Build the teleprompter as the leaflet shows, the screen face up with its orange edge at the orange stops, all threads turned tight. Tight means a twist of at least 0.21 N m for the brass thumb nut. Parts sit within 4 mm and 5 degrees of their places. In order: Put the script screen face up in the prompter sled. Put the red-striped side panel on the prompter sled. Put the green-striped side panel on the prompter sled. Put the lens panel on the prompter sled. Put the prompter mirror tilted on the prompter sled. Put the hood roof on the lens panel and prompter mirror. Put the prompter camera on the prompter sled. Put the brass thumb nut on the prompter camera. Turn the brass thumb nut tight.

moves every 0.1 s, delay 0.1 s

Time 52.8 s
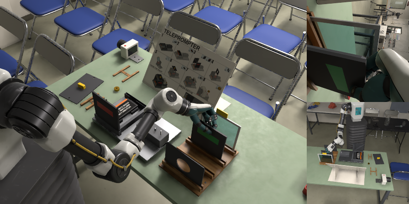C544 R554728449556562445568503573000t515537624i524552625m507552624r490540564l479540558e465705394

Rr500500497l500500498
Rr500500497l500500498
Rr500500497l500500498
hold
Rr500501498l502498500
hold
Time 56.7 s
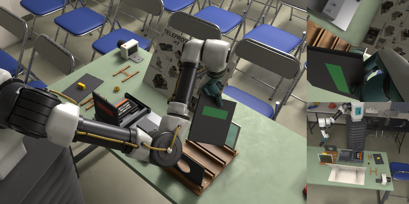C544 R553686443548584475455548575000t516537624i524552626m506552624r490541558l480538554e502671384

R491497501505481508500
R491497502507481508500
R490497502507482508500
R490499502508482507500
R490501503509482506500
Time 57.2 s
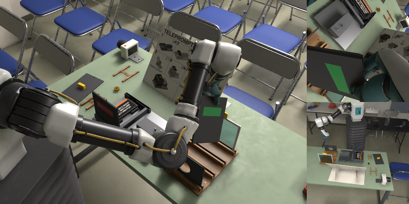C544 R550685444540591497428534561000t516537624i524552626m506552624r490541558l480538554e505665378

R490504503511483505500
R489507503512483505500
R488510503514484504500
R488511504515484503500
R489511504515485502500
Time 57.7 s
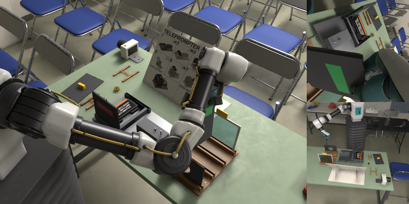C544 R545689447530592524411518542000t516537624i524552626m506552624r490541558l480538554e507660369

R489511504515485503500
R489511504514485503500
R489511504514485503500
R490511504515485503500
R489512504515485503500
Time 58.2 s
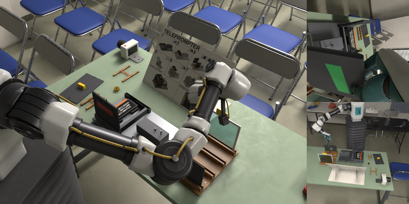C544 R540695450517584552403507521000t516537624i524552626m506552624r490541558l480538554e507658362

R489513505515485503500
R489512505514485502500
R490511505513485502500
R491510504512487502500
R492507504509490502500
